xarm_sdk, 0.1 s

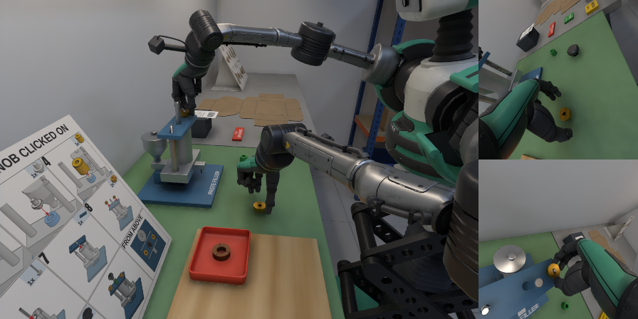R 649 6 192, 0 0 -100, 70 -71 0, 16, tips 5 31 123, 24 64 125, 6 60 123, -10 40 59, -21 40 53. L 423 128 37, 2 0 -100, -52 85 -1, 68, tips 15 -5 125, 24 -88 126, 6 -88 126, -10 -40 66, -21 -40 59. Base. Camera 357 686 422, 19 -87 -46, -98 -22 2
right.set_servo_cartesian([649.5, 5.6, 191.7, 179.9, -0.2, 44.5])
right.set_gripper_position(140)
right.move_thumb(5.4, 31.0, 122.7)
right.move_index(24.4, 63.5, 125.1)
right.move_middle(6.2, 59.9, 123.3)
right.move_ring(-9.7, 40.0, 58.6)
right.move_little(-21.3, 40.4, 52.7)
left.set_servo_cartesian([423.3, 127.8, 36.8, -179.5, 0.8, -148.4])
left.set_gripper_position(606)
left.move_thumb(15.1, -5.0, 124.6)
left.move_index(23.9, -88.5, 125.6)
left.move_middle(6.3, -88.5, 125.6)
left.move_ring(-9.8, -40.3, 66.1)
left.move_little(-21.4, -39.5, 59.3)
base.move(0.0, 0.0, 0.0)

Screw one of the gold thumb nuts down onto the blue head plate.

right.set_servo_cartesian([650.9, 9.6, 192.3, 179.9, -0.2, 30.5])
right.set_gripper_position(43)
right.move_thumb(19.4, 37.0, 122.7)
right.move_index(22.4, 60.5, 124.1)
right.move_middle(6.2, 63.9, 124.3)
right.move_ring(-9.8, 40.9, 57.0)
right.move_little(-20.9, 40.5, 52.0)
left.set_servo_cartesian([423.9, 129.0, 36.2, -179.4, 0.7, -148.4])
left.set_gripper_position(612)
left.move_thumb(15.2, -4.4, 124.6)
left.move_index(23.8, -88.6, 125.6)
left.move_middle(6.2, -88.7, 125.6)
left.move_ring(-9.9, -40.1, 65.8)
left.move_little(-21.3, -39.6, 59.3)
base.move(0.1, 0.2, 0.0)
